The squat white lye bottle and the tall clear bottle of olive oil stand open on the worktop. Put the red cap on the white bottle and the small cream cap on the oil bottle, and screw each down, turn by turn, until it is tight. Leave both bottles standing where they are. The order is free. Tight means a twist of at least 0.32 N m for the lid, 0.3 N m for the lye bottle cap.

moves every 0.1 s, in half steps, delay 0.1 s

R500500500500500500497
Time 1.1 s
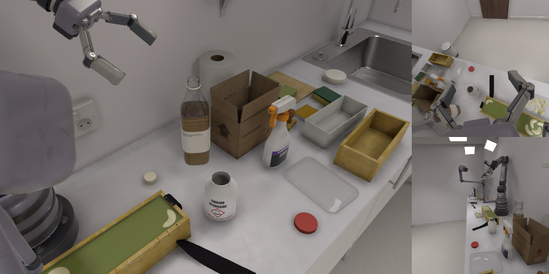C540 R477548342576563483475503403092

R510514503501502504500
R525534509501506510495
R542560514502510514500
R557580520503512518496
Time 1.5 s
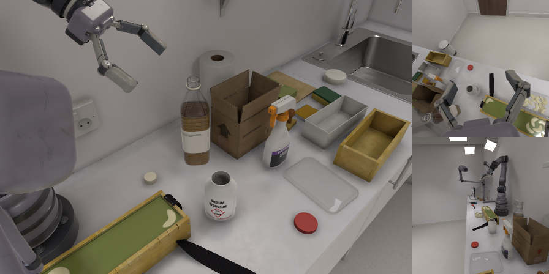C540 R480552343572566481473502404086

R568592525501510518500
R570596526498510516500
R570596526498508514500
R570594524500508512497
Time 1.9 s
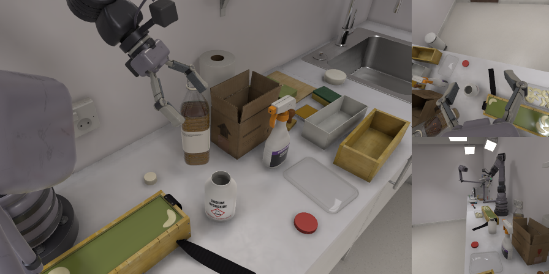C540 R494571348562575475465498406082

R570594524499506508500
R570594524499504506500
R570594524499504504500
R570592524499504504500
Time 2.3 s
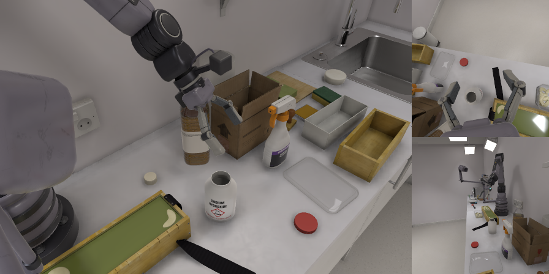C540 R509591353556578472462494408079

R570594524500504502500
R568594525500504500497
R568594525502502498500
R570594522501502496497
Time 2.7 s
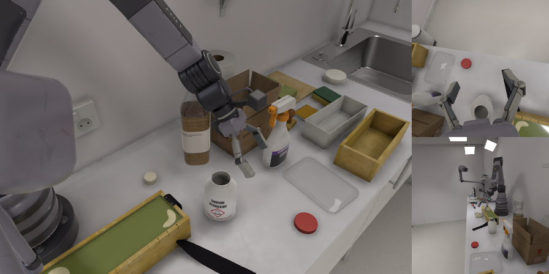C540 R523611358554579470459493409078

R570594521501502496500
R570596521501502494500
R567594519503502494500
R565592517503500492500
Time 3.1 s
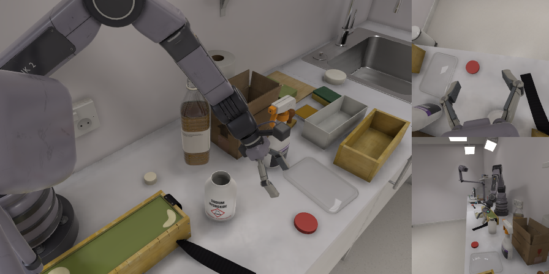C540 R538631363556577470458496409076

R557580514503500492500
R546566510
R533550505501500496500
R525538503501500496500
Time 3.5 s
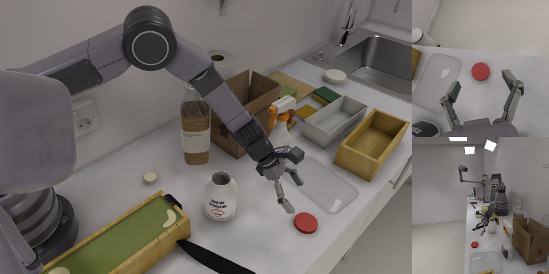C540 R548647365559576471457499410076

R516524502
hold
hold
hold
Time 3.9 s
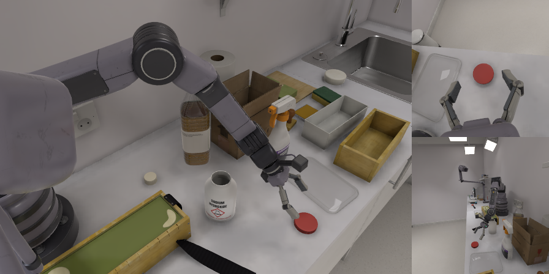C540 R551651365560575471457500410076

R502502500
R509512495
R519524489
R522536487
R522544487
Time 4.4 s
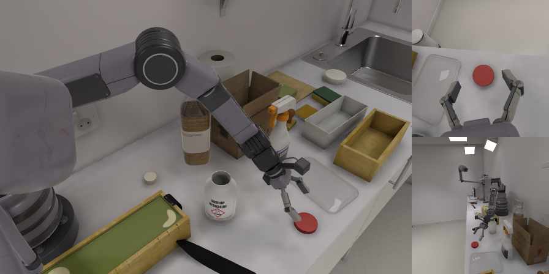C540 R553653364560575472457500410076

R517544492
R510538497
R504528499
R500522500
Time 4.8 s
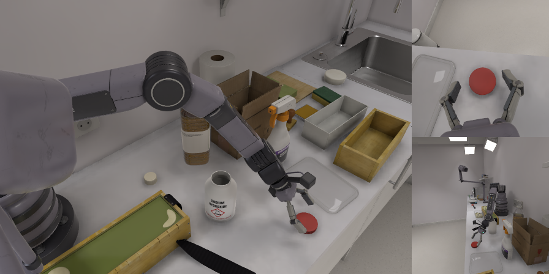C540 R557662363560575471457500410076

R500514500
R500510500
hold
hold
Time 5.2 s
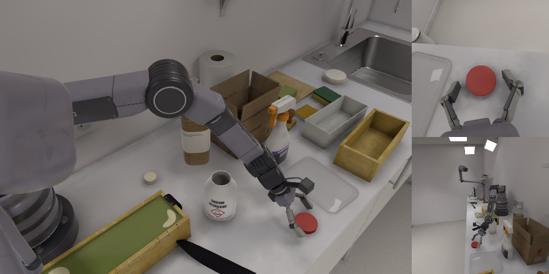C540 R557666362560575471457500410076

R500500500500502498471
hold
R500500500500500500500
hold
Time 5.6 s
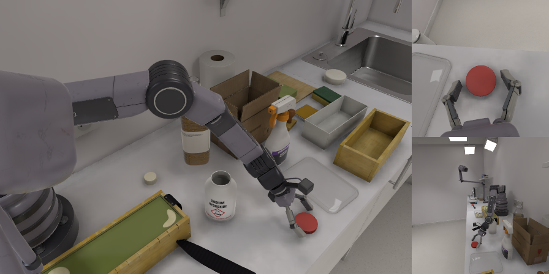C540 R557666362560574471456500410069

hold
hold
hold
R500500500500500500492
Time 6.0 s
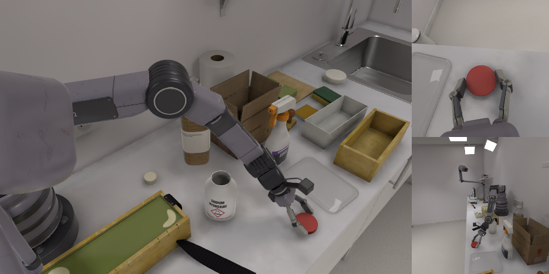C540 R557666362560574471457500410055

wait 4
R488484502500504500500
R474464504502508502500
R458442504502514502500
R446428502502518500500
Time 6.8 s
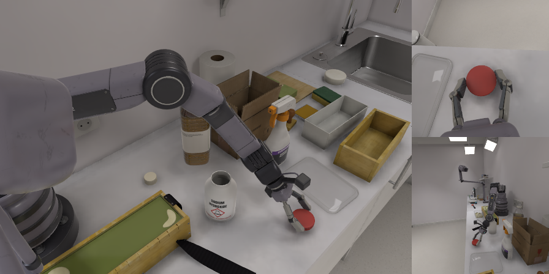C540 R553661363559575470453501412054

R434418503502518498500
R424412505502518498500
R418412504502518498500
R413416502502518498500
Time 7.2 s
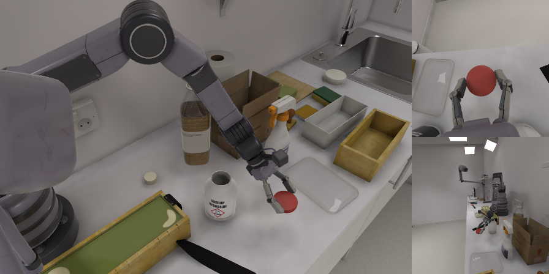C540 R539643364556574463443503418054

R410426505500514498500
R408440505500512498500
R414462504498508502500
R428484504497506505500
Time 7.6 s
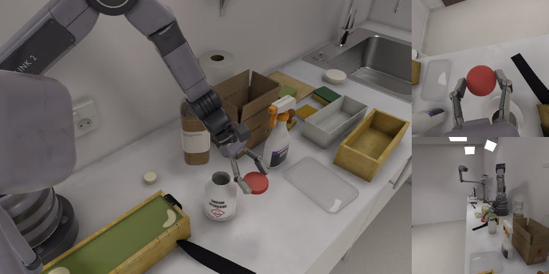C540 R521629365554573459435504424054

R446502504497504506500
R462512501497502506500
R480510499
hold
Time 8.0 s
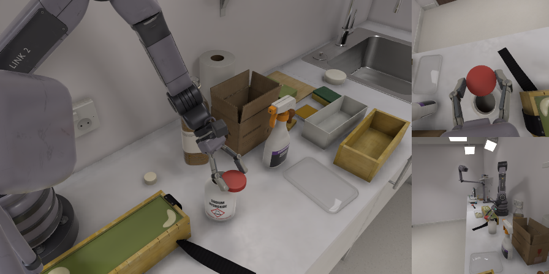C540 R510629365550575456434500425054

hold
hold
R494502513502500502500
R486504526505500505500
R482504529507500507500
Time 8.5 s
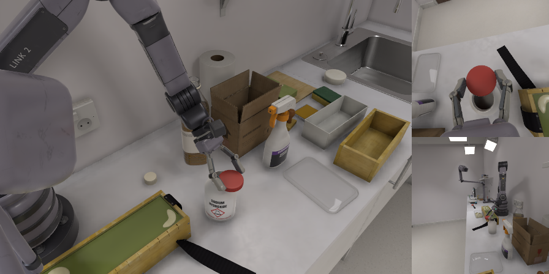C540 R509630367549575456434500425054

R486506526507500507500
R489508520507500507500
R492508515505500505500
R493510509
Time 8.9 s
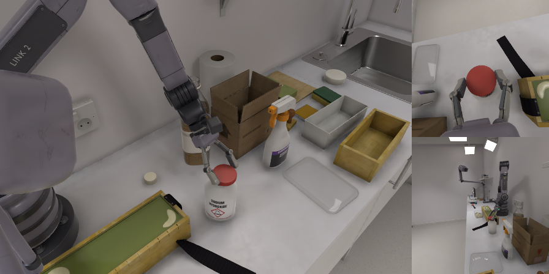C540 R506631371545580460433500425054

R495512505502500502500
R496512503
R496510503
R496510503
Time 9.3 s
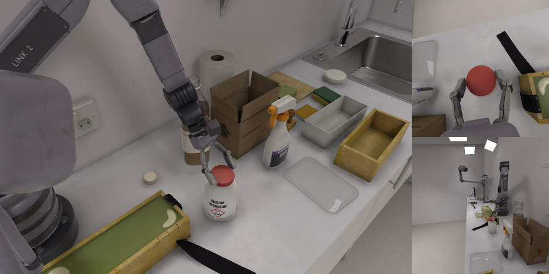C540 R505633373544581461433500425054

R496510503498500498500
R498508502493500491500
R498508502488500486500
R498506502490500489500
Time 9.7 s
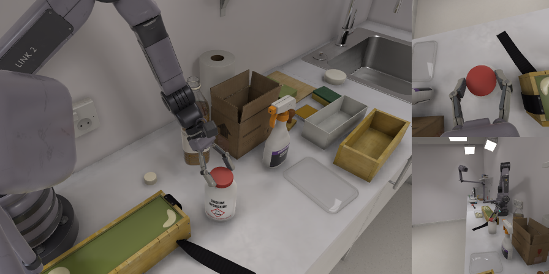C540 R505635373547578458433500425054

hold
hold
R500502500500500500522
hold
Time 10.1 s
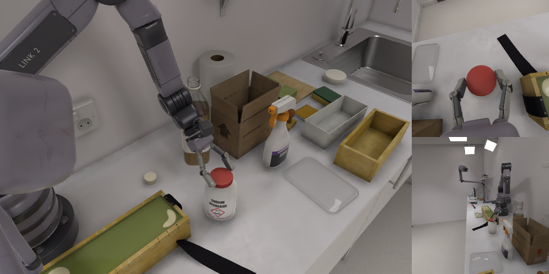C540 R504636373550575456434500425054

hold
hold
hold
hold
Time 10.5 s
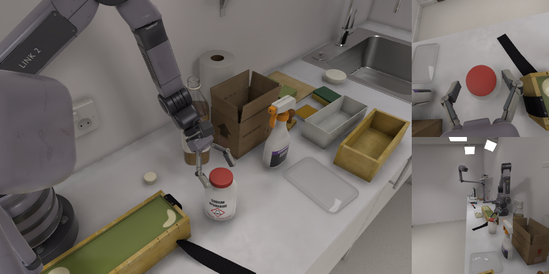C540 R505636373550575456434500425077

hold
R502498498507500509500
R502498498517500520500
R502500498524500527500
R500500500527498531500
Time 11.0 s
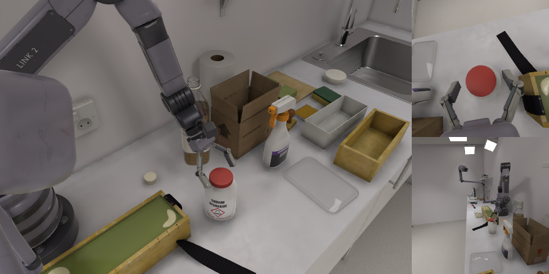C540 R505636373546578459433500425077

R500500500524498529500
R502500500521500523500
R502502498519500522500
R502502498517500520500
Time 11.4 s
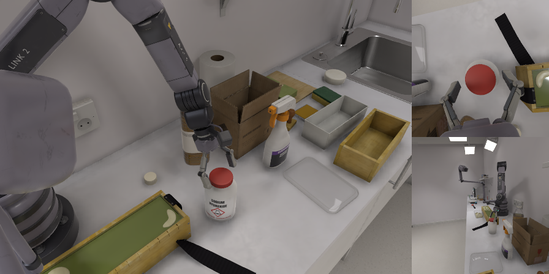C540 R505636373528593475434500425077

R502504500517498520500
R500504500517498520500
R500504500517500520500
R500504500517500520500
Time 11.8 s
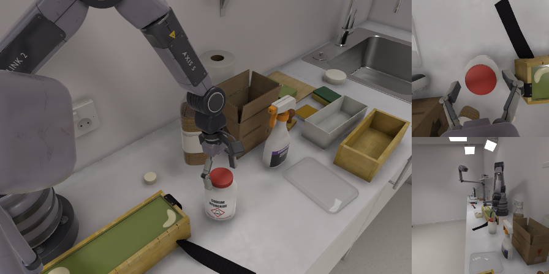C540 R505636373514598487434500425077

R498506500517500518500
R498504500514500514500
R500502500507500509500
hold
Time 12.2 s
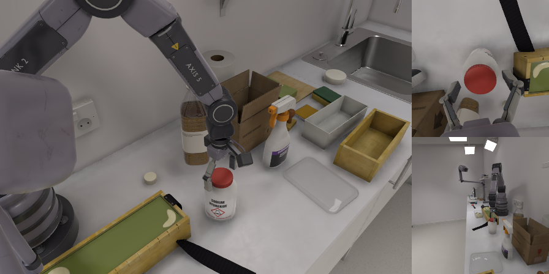C540 R505637373502600499433500425077

hold
hold
R500500500500500500486
R498500502
R498500502500500500462
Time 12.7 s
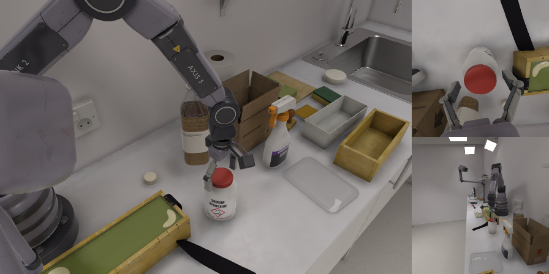C540 R505637373500600500434500425075

hold
hold
hold
hold
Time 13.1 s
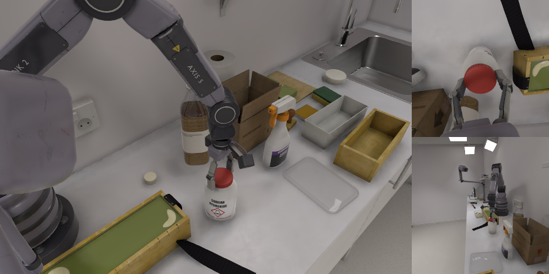C540 R505637373500600500434500425055

R500506500
R500510500
R500516500
R500520500
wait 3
R498522500500508500500
R496522501500522500500
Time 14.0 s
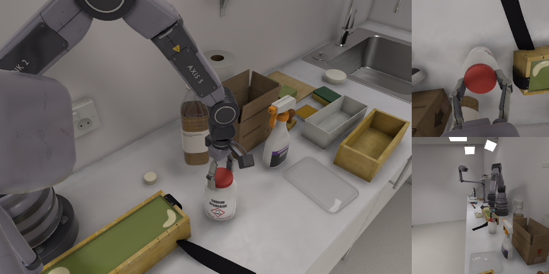C540 R505637373500600500433500426054

R496522499500534500500
R494520499502540500500
R494522499502554502500
R494522499502578502500
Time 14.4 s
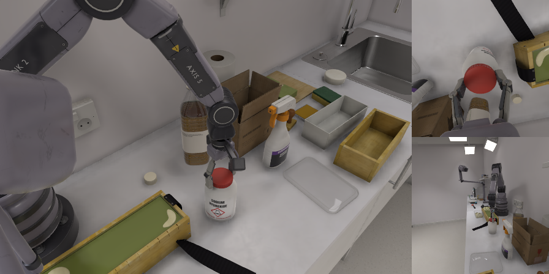C540 R505638373501600500417501444054

R492522499502596502500
R492522499502600502500
R492522499502602502500
R492522499503602504500
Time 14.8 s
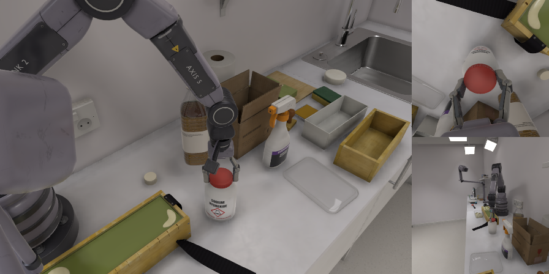C540 R505638373502600500400502506054

R492522499503602504500
R492524499503604504500
R492524499503602504500
R492522499501584504500
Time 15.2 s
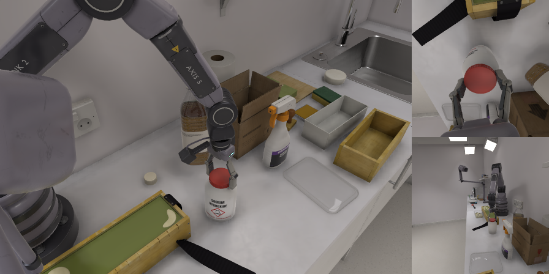C540 R505638373502600500429501571054

R492522499501558504500
R492524499503540504500
R492524499503536504500
R492524499501536504500
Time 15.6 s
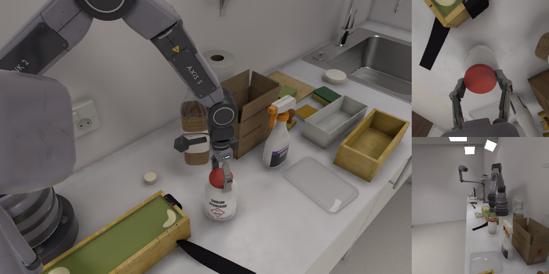C540 R505638373502600500463501593054

R492522499501536504500
R492524499501534504500
R492524499501534504500
R492524499501534504500
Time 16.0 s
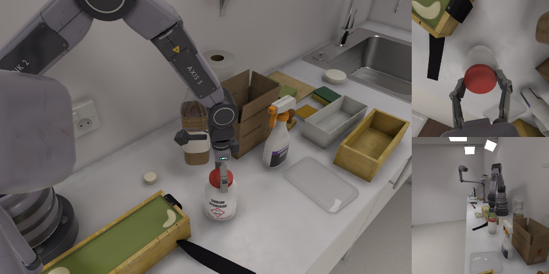C540 R505638373501600500486500599054

R492524499500536502500
R492524499500536502500
R492524499501534504500
R492522499503534504500
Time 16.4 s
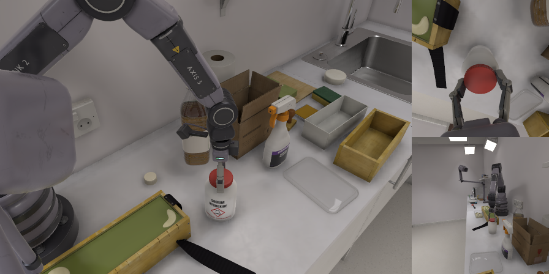C540 R505638373502600500508500600054

R492524499503554504500
R492524499503580504500
R492524501502596502500
R492522501502602502500
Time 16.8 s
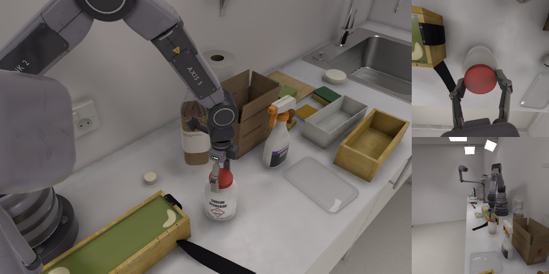C540 R505638373501600500553499585054

R492524501503602504500
R492524501503602504500
R492522501502602502500
R492522501502602502500
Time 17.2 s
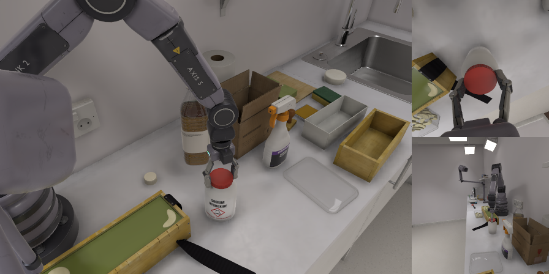C540 R505638373501600500596499529054

R492522501502604502500
R492524501502602502500
R492524501502602502500
R492522501502576502500
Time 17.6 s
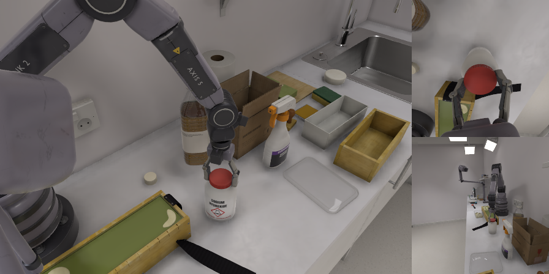C540 R505639373501600500591499459054

R494522499500544502500
R494522499500520502500
hold
R494522499500506502500
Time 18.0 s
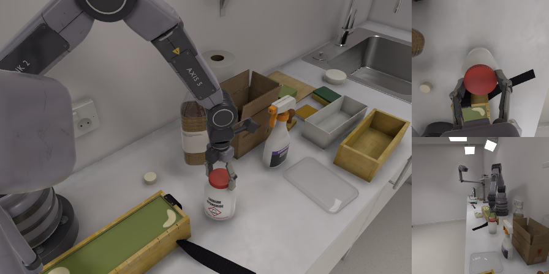C540 R505639373501600500576499435054

hold
R494524499500506502500
hold
hold
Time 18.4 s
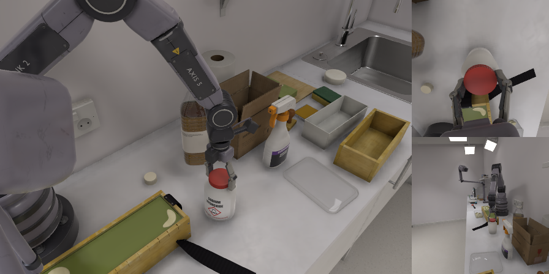C540 R505639373502600500575499434054

R500500500500500500500
hold
hold
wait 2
R500500500500500500523
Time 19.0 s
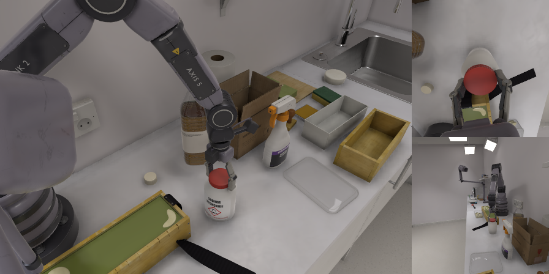C540 R505639373502600500575499434054

hold
hold
hold
hold
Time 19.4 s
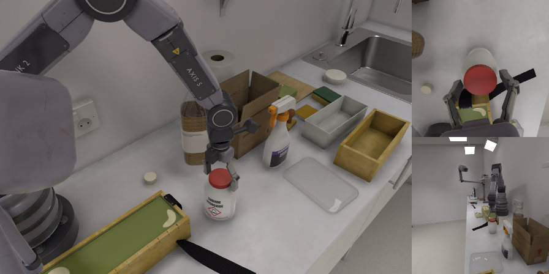C540 R505639373502600500575499434073

hold
R500486502504500501500
R499458504512498500500
R495436509522490495497
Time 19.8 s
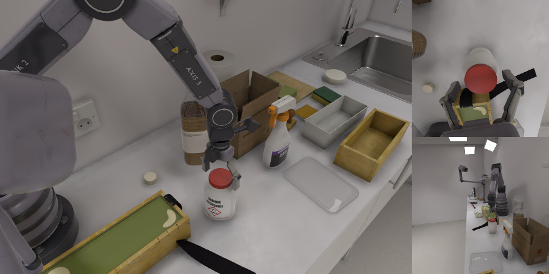C540 R505637374501600502575501434077

R486432518531480492500
R476442528535474491496
R465462537535468491500
R458484544533466491500
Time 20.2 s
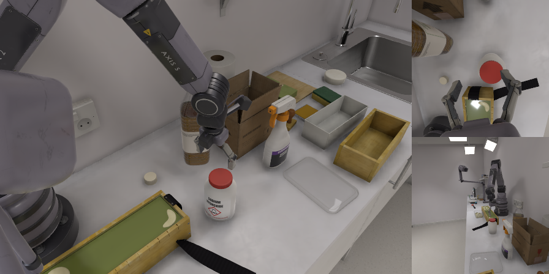C540 R501624378505597524584509446072

R450504549531464492500
R443522552527464492500
R435538552525462490500
R428550549521460491500
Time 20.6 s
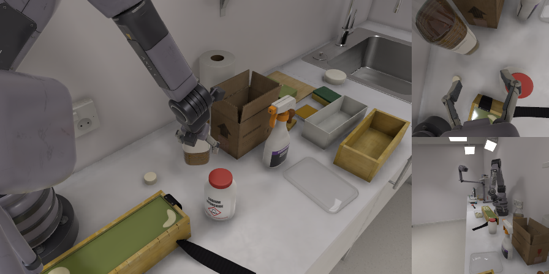C540 R490626388501589545595513472072

R422558545519460489500
R418564538515460490497
R417570524509460489500
R421564509505464489500
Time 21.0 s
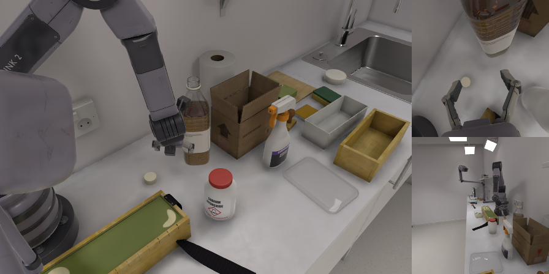C540 R474638397493583555600508501071

R432552493503470492500
R447538485503478494500
R461524481501484496500
R473514484
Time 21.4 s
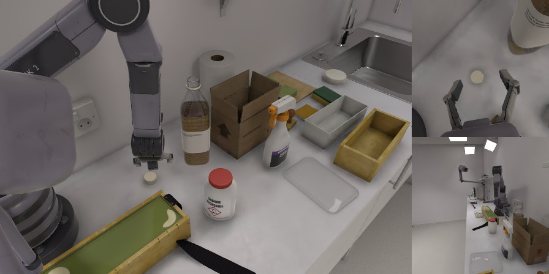C540 R461648396488583555598502520069

R489506491500496500500
hold
R500500500
hold
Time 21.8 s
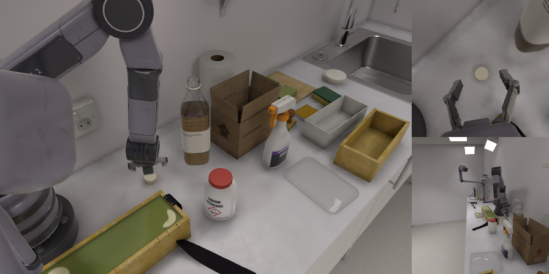C540 R458649394486583555597501523069

hold
R497514506500498498490
R494528515500496498500
R493542519
R492548517
R493546511
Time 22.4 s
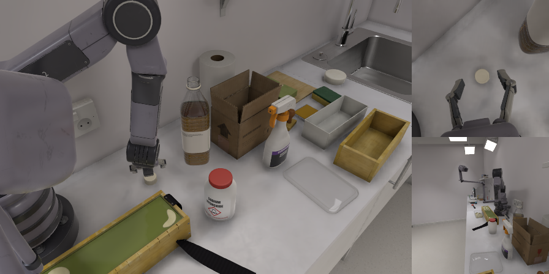C540 R457654397486583554597501524060

R497538505
R500528502
R500522500
R500514500
